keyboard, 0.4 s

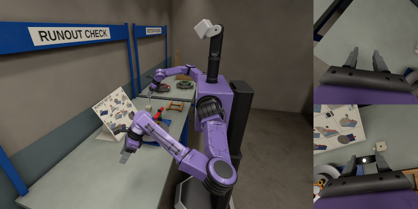R -84 493 1222, -47 87 17, 33 0 94, 53. L -176 514 529, -49 87 -7, -15 -1 99, 44. Base. Camera 1551, -2 43 90, 100 4 0

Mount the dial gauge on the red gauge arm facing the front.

R> d23 r3 s93 x10
